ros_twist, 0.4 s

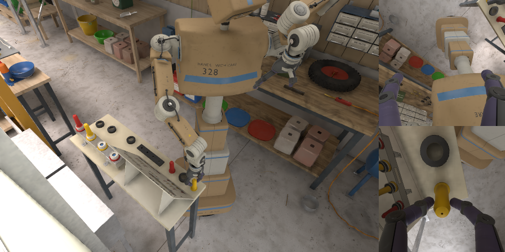R 413 -162 917, 0 0 -100, -42 91 0, 25, tips 0 -21 146, 0 21 147. L 290 156 1422, -27 0 -96, 0 -100 0, 126, tips 0 75 146, 0 -74 147. Base. Camera 976 -275 1962, -67 9 -73, 11 99 2

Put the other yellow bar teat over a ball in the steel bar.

right_twist: {linear: {x: -0.001, y: -0.002, z: 0.021}, angular: {x: 0.00, y: 0.00, z: 0.00}}
right_gripper: {position: 0.006}
right_thumb: {thumb_x: 0.000, thumb_y: 0.013, thumb_z: -0.004}
right_index: {index_x: 0.000, index_y: -0.022, index_z: -0.006}
left_twist: {linear: {x: 0.000, y: 0.001, z: 0.000}, angular: {x: 0.00, y: 0.00, z: 0.00}}
left_gripper: {position: 0.126}
left_thumb: {thumb_x: 0.000, thumb_y: 0.000, thumb_z: 0.000}
left_index: {index_x: 0.000, index_y: 0.000, index_z: 0.000}
cmd_vel: {linear: {x: 0.000, y: 0.000}, angular: {z: 0.000}}
